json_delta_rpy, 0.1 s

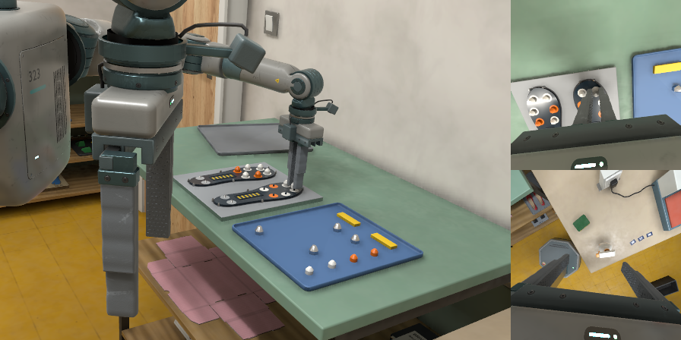R 394 -455 321, 0 0 -100, 0 -100 0, 128. L 573 474 40, 0 0 -100, 57 -82 0, 15. Base. Camera 503 -921 595, -2 93 -36, 100 5 7

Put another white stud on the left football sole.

{"left": {"position": {"x": -0.2, "y": -0.3, "z": -2.3}, "grip": 0.00}}
